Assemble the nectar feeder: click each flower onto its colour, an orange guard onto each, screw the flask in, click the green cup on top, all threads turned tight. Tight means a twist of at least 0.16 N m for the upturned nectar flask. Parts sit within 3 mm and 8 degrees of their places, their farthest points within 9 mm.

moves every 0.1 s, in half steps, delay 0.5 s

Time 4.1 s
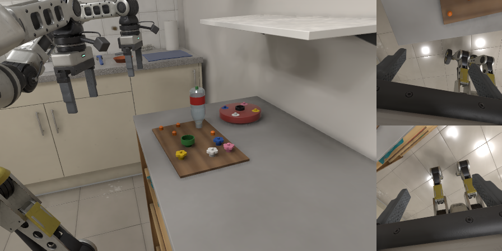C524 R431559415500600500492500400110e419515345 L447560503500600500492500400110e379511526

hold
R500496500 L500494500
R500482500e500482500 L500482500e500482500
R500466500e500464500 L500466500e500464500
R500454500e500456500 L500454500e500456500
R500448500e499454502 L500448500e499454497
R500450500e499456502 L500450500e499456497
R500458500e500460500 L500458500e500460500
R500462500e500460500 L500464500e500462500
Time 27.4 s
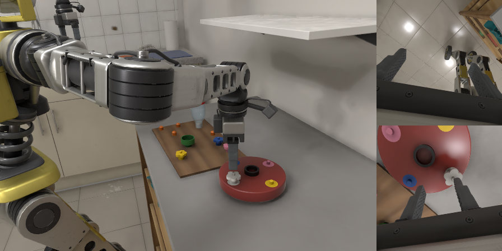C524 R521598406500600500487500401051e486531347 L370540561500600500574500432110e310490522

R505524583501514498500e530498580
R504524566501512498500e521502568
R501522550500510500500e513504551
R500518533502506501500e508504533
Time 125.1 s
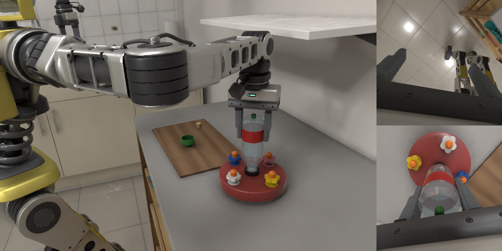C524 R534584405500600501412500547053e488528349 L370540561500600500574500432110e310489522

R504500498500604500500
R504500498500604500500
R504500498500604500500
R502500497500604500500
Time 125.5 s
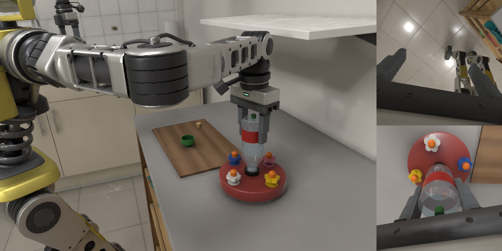C524 R534584405500600500460500591053e488528349 L370540561500600500574500432110e310489522

R502500497500602500500
R502500497500586500500
R502500497500566500500
R502500497500546500500
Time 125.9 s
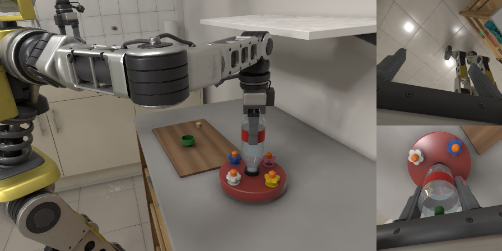C524 R534584405500600500534500594053e488529349 L370540561500600500574500432110e310489522

R502500497500532500500
R503500495500530500500
R503500495500534500500
R502500497500532500500
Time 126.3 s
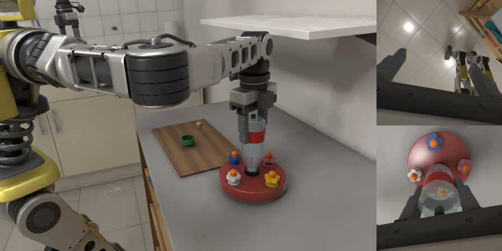C524 R534584405500600500582500557053e488529349 L370540561500600500574500432110e310489522

R500500496500526500500
R500500496500518500500
hold
hold
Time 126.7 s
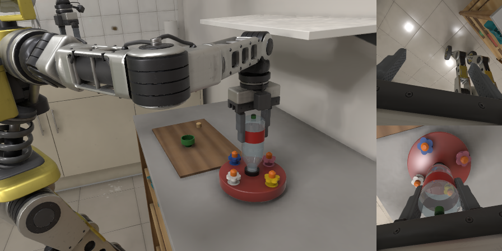C524 R534584405500600500595500530053e488529349 L370540561500600500574500432110e310489522

R500500500500504500521
hold
hold
hold
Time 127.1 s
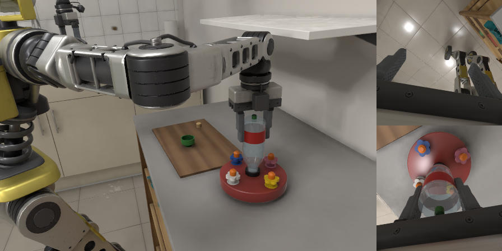C524 R534584405500600500599500517053e488529349 L370540561500600500574500432110e310489522

hold
R500494500
R500488500
R500478500
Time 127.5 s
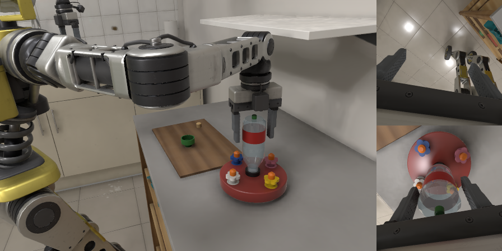C524 R534584404500600500599500516074e488529349 L370540561500600500574500432110e310489522

R499468502
R499458502
R497454505500498500497
R494464517500494500497
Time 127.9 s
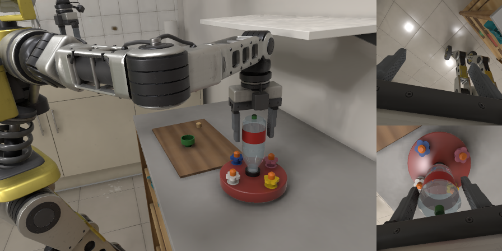C524 R534583405500600500599500515074e488529349 L370540561500600500574500432110e310489522

R490480531500490500494
R485500550500482500500
R479518564500476500496
R468534577500472500500
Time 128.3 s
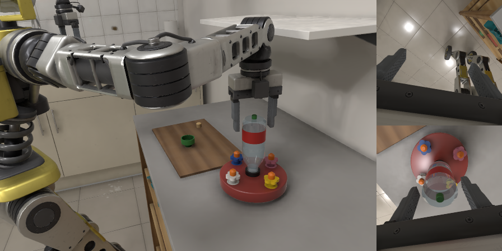C524 R534574405500600500599500516072e489529350 L370540561500600500574500432110e310489522

R462544583500468500500
R455548583500466500500
R451550582500466500500
R444550578500468500500
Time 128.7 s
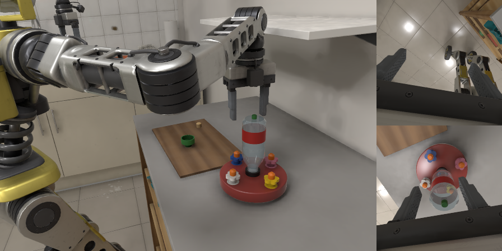C524 R531574415500600500596500528062e493534356 L370540561500600500574500432110e310489522

R440550573502468501500
R436550568502466501500
R431548565500466500500
R430548560500468500500
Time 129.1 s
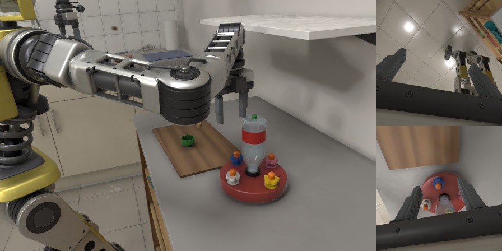C524 R521584433500600500586500551062e497543367 L370540561500600500574500432110e310489522

R429546553500470500500
R438540542502474501500
R452534531502480501500
R469526519500488500500
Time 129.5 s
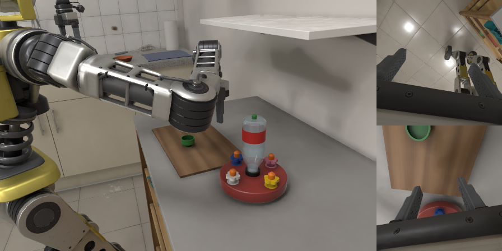C524 R507595449500600500570500571062e499552378 L370540561500600500574500432110e310489522

R483516513500492500500
R492508505
hold
hold
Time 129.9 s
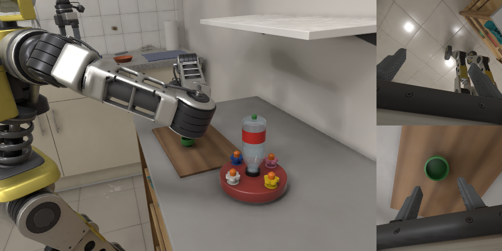C524 R494604458500600500555500583062e498559387 L370540561500600500574500432110e310489522

hold
R502504501
R501510503
R501516503
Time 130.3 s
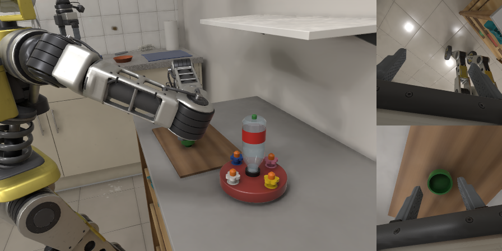C524 R491606460500600500552500585062e497560389 L370540561500600500574500432110e310489522

R502520501
R500524500
R500524500
R500516500
R502508501
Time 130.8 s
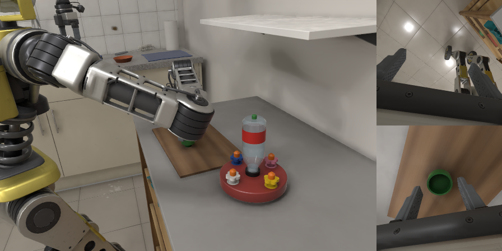C524 R491607460500600500552500585062e497561389 L370540561500600500574500432110e310489522

R500504500
hold
R500500500
R500500500500500500460
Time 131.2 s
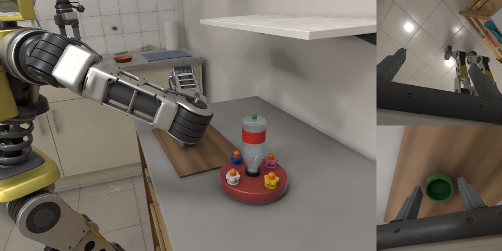C524 R492612460500600500552500585062e496563388 L370540561500600500574500432110e310489522

R500500500500500500460
R500500500500500500460
R500500500500500500490
R500498500500500500490
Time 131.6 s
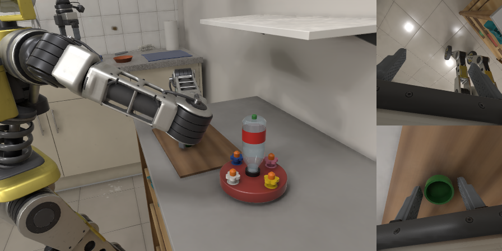C524 R492613460500600500552500585062e496563388 L370540561500600500574500432110e310489522

R500494500500500500490
R500486500
R505476496
R508464491500502500500
R514450481
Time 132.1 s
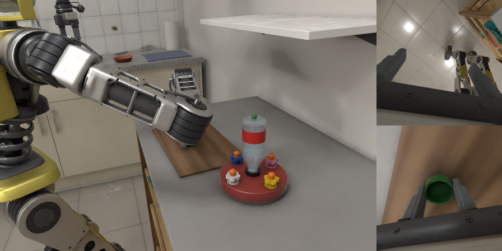C524 R492613460500600500552500585045e496563388 L370540561500600500574500432110e310489522

R520438472500504500500
R528430463
R532426456500504500500
R537422452500506500500
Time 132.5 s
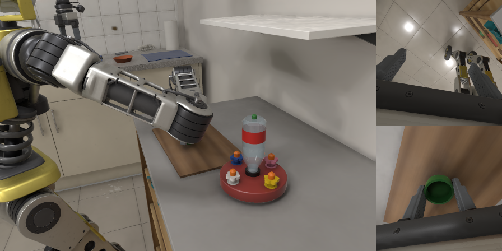C524 R492610460500600500552500585045e496562388 L370540561500600500574500432110e310489522

R539420449499506502500e505450458
R540424447499506502500e503440454
R542432444500506500500e496446453
R548442438498506499500e490458451
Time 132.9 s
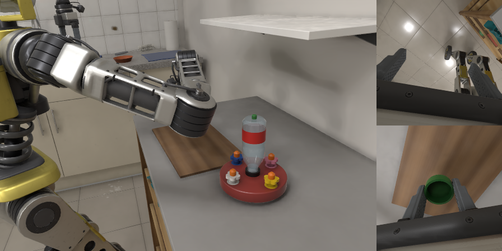C524 R497595453500600501555499584045e499553381 L370540561500600500574500432110e310489522

R551450433498506499500
R555460428500506500500
R557468425500506500500
R559472424500506500500
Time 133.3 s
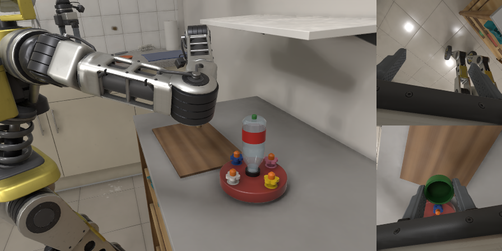C524 R506578442500600501558500581045e499542371 L370540561500600500574500432110e310489522

R559476424498506499500
R552482431498506499500
R543488442
R533494455500504500500
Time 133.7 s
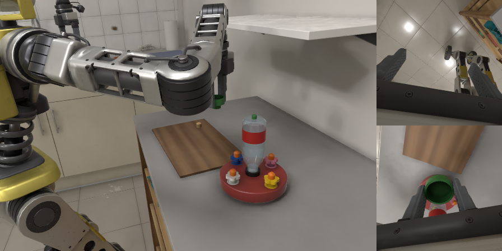C524 R517568426500600500562500579045e495534360 L370540561500600500574500432110e310489522

R525498468
R512502484
R506504494
hold
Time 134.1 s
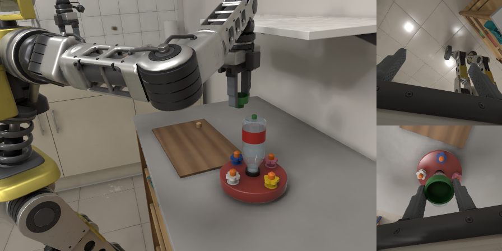C524 R529563411500600500565500576045e491530353 L370540561500600500574500432110e310489522

hold
hold
R500502500
R501504498
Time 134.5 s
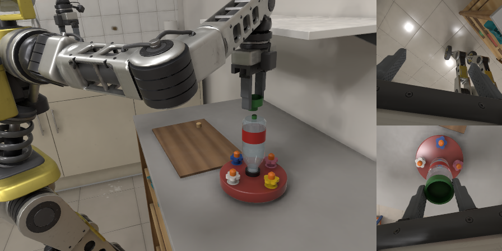C524 R534563405500600500566500575045e490529351 L370540561500600500574500432110e310489522

R501508498
R501510498
R501512498
R501512498
R500516500
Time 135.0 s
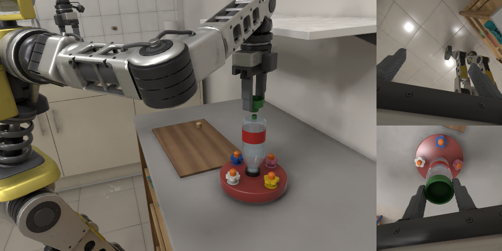C524 R534563405500600500566500575045e490529351 L370540561500600500574500432110e310489522

R500520500
R500524500
R500528500
R500532500
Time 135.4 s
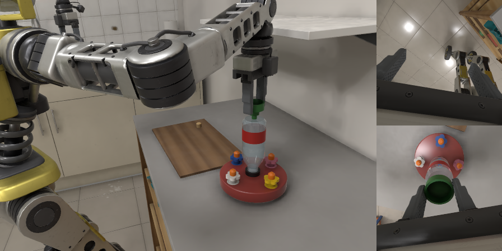C524 R534566404500600500566500575045e489528351 L370540561500600500574500432110e310489522

R500538500
hold
hold
hold
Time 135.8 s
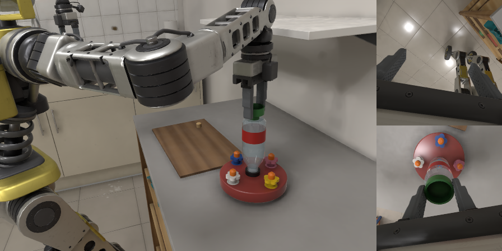C524 R534568404501600500566499575045e489528350 L370540561500600500574500432110e310489522

R500520500
R500504500498500503516
R500500500
hold
R497496501
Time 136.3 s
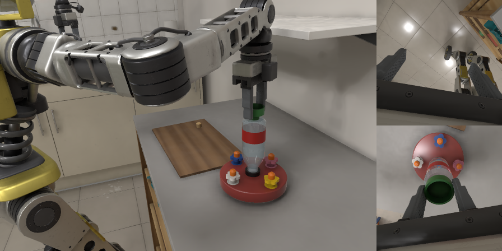C524 R534568404501600501567498575045e488528350 L369540561500600500574500432110e310489522

hold
R500494500
R500488500
R496480502
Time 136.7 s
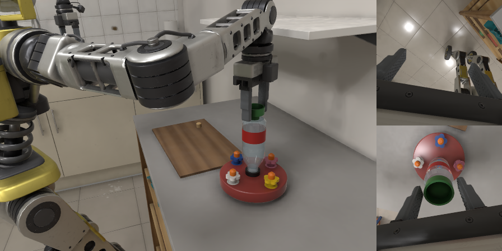C524 R534568404500600500567500575061e489528350 L370540561500600500574500432110e310489522

R489474507499500497512
R474470515500500496500
R461472521501500494515
R443476519501500491500
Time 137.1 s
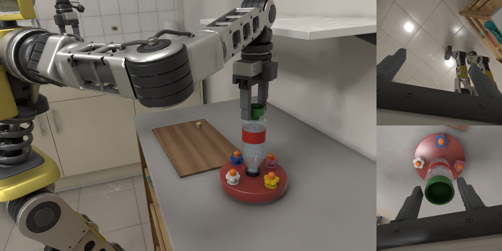C524 R534568404500600500567500575061e489528350 L370540561500600500574500432110e310489522

R427482511500500488500
R418486498500500488500e463476458
R420490485502500489500
R432494476502500489500
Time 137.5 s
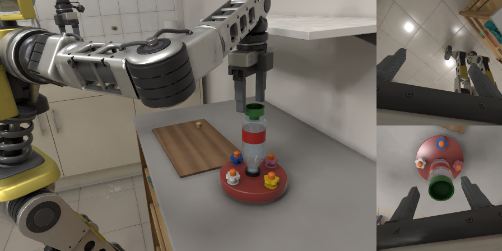C524 R530561407502600500567498575080e489527350 L370540561500600500574500432110e310489522

R446496473500500493500
R463496477500500496500
R477498483
R489500491
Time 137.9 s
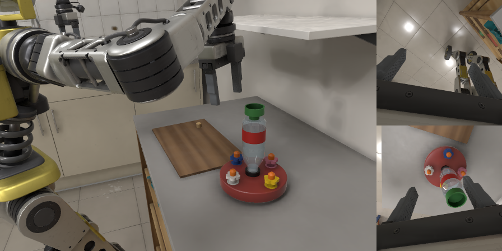C524 R516558408510599500566493575080e484523344 L370540561500600500574500432110e310489522

hold
R500500500500500500500
hold
hold
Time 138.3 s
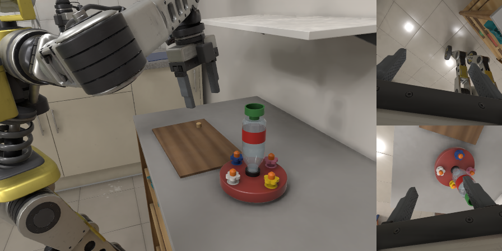C524 R504557403517598501565487575080e471517335 L370540561500600500574500432110e310489522

hold
hold
hold
hold
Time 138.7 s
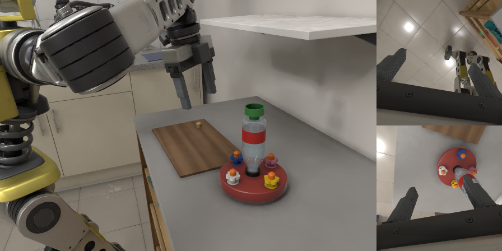C524 R503557402517598501565487575080e470516334 L370540561500600500574500432110e310489522

hold
hold
hold
hold
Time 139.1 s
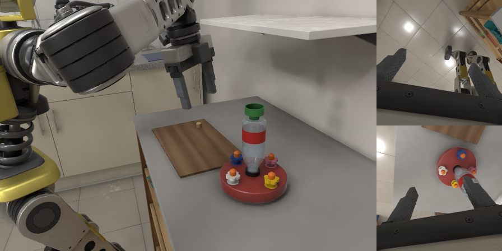C524 R503557402517598501565487575080e470516334 L370540561500600500574500432110e310489522

hold
hold
hold
hold
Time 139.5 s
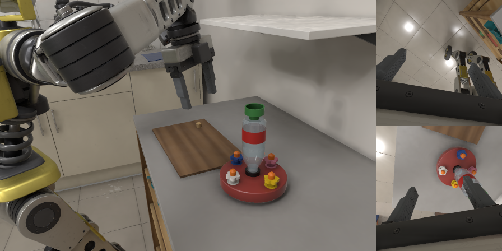C524 R503557402517598501565487575080e470516334 L370540561500600500574500432110e310490522

done
